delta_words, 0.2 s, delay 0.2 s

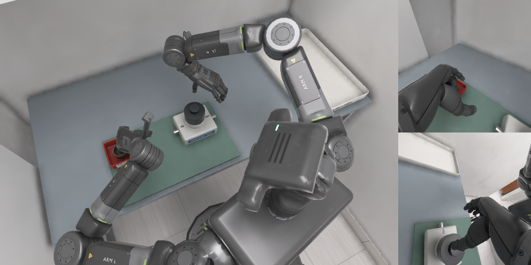R 31 751 584, 0 100 2, 98 1 -18, 85, tips 15 -3 125, 21 97 126, 4 97 125, -13 97 121, -28 96 107. L -218 786 442, 14 76 63, 98 0 -21, 47, tips 15 -4 125, 15 -89 126, 6 -44 74, -10 -40 66, -22 -39 60. Base. Camera 1825, 0 88 48, 100 0 0

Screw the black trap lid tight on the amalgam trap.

R right 43 up 15 away 22 tipaway 20 ccw 45 tipright 1 close 1t500500500i500500500m500500500r500500500l500502500 L right 0 tipaway 0 open 1t500500500i500500500m500500499r500500500l500500499 B500500500
